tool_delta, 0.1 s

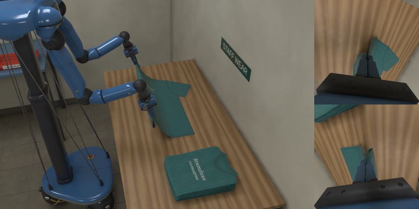R -67 1189 1433, 27 96 6, -94 27 -20, 5. L -201 1190 2044, 27 96 5, 94 -27 21, 7. Base. Camera 1389, -2 61 79, 100 3 0

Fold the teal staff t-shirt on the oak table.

R500520507500500500501 L500481507500500500501 B500500500
